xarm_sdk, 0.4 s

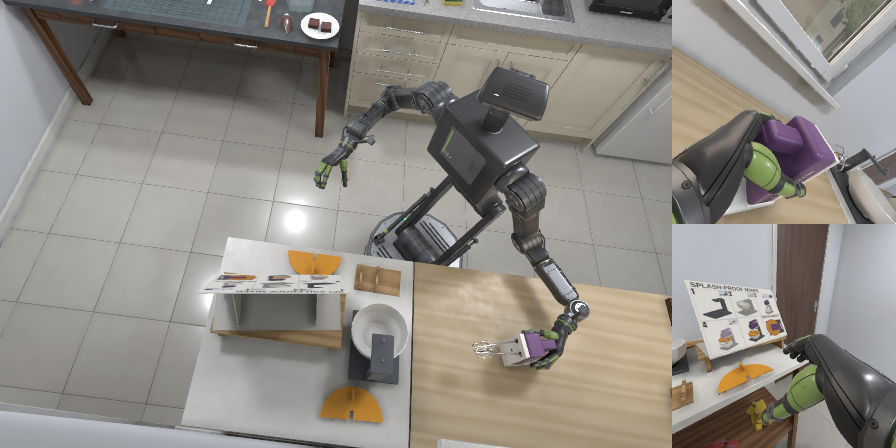R 439 -225 971, 43 60 -67, 89 -14 44, 92, tips 15 -7 124, 21 100 126, 4 100 125, -12 101 122, -28 100 104. L 208 611 913, 87 -46 -17, -47 -88 -1, 88, tips 15 5 124, 21 -99 125, 4 -98 125, -12 -99 122, -27 -97 106. Base. Camera 986 424 2295, -31 -34 -89, -83 55 8
right.set_servo_cartesian([439.2, -225.3, 971.0, 147.0, -36.6, 102.4])
right.set_gripper_position(818)
right.move_thumb(14.8, -7.0, 124.5)
right.move_index(21.1, 100.3, 125.6)
right.move_middle(4.1, 100.4, 125.0)
right.move_ring(-12.2, 100.9, 121.8)
right.move_little(-27.9, 100.5, 104.3)
left.set_servo_cartesian([207.8, 610.5, 912.9, -176.6, -80.2, -31.2])
left.set_gripper_position(782)
left.move_thumb(15.1, 4.9, 124.2)
left.move_index(21.4, -98.6, 125.4)
left.move_middle(4.2, -98.2, 125.1)
left.move_ring(-12.4, -98.6, 121.6)
left.move_little(-27.2, -97.0, 106.1)
base.move(0.0, 0.0, 0.0)

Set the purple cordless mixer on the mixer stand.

right.set_servo_cartesian([439.5, -225.5, 970.8, 147.0, -36.5, 102.4])
right.set_gripper_position(813)
right.move_thumb(14.8, -6.8, 124.5)
right.move_middle(4.3, 99.6, 125.5)
right.move_ring(-12.1, 101.1, 121.8)
right.move_little(-27.6, 100.2, 105.3)
left.set_servo_cartesian([208.7, 609.9, 912.5, -176.7, -80.2, -31.2])
left.set_gripper_position(724)
left.move_thumb(15.1, -1.1, 124.2)
left.move_index(21.4, -93.6, 125.4)
left.move_middle(4.2, -93.2, 125.1)
left.move_ring(-12.4, -93.6, 121.6)
left.move_little(-27.2, -92.0, 108.1)
base.move(0.1, -0.1, 0.0)
